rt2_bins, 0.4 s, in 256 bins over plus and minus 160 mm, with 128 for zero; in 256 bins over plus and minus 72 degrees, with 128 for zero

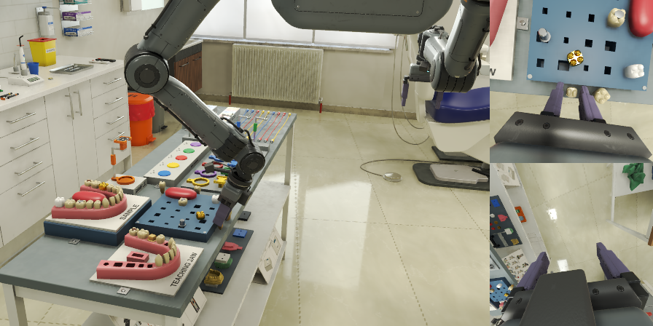R 605 -213 305, 0 0 -100, 0 -100 0, 94. L 157 320 35, 3 38 -93, 100 -8 0, 32. Base. Camera -1032 -28 690, 91 22 -37, 24 -97 3

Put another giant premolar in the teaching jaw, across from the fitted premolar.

0 128 128 128 128 128 128 0 128 128 128 128 128 128 191 128 128 128
